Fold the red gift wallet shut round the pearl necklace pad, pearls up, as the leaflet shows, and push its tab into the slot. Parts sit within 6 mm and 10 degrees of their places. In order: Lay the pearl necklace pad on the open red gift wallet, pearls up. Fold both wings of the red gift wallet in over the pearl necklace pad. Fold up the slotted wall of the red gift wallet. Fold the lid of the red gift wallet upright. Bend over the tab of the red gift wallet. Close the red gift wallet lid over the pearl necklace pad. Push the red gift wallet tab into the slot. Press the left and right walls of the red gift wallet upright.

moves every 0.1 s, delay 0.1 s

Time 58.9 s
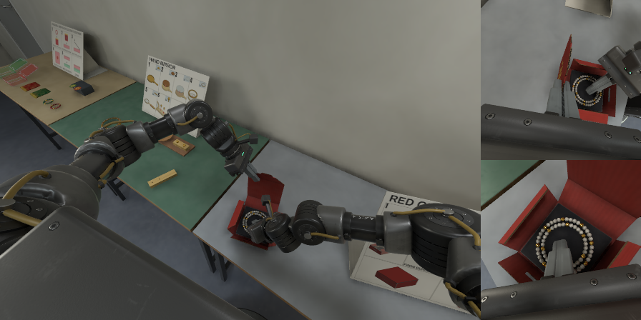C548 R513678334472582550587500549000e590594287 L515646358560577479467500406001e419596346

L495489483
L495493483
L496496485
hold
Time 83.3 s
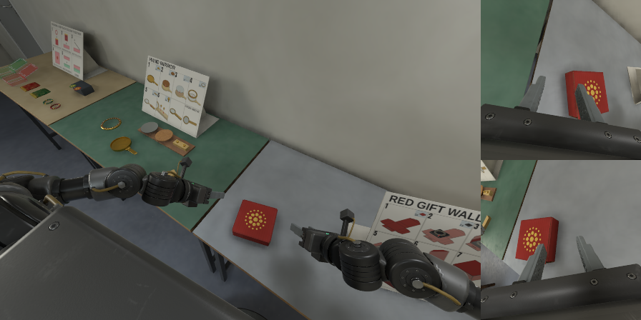C548 R546655319473570566593536500050e627607247 L480655350560570539577464447050e375600310

hold
hold
hold
hold
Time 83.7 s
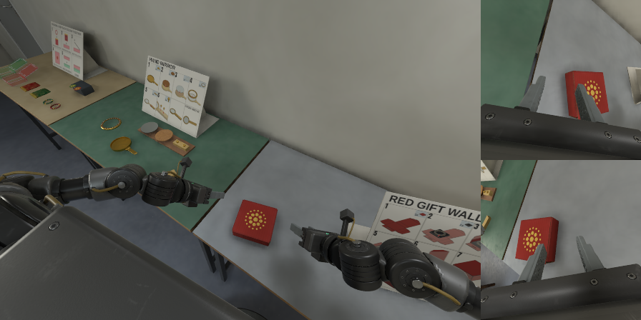C548 R546655319473570566593536500050e627607247 L480655350560570539577464447050e375600310

hold
hold
hold
hold
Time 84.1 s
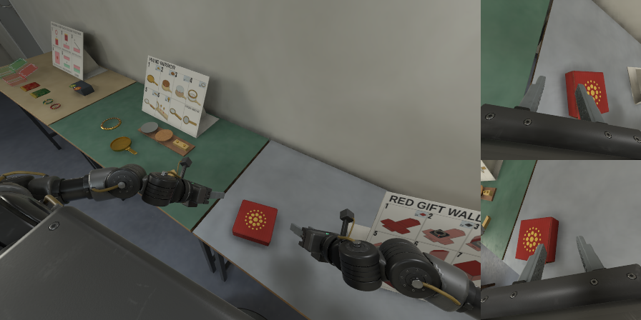C548 R546655319473570566593536500050e627607247 L480655350560570539577464447050e375600310

done
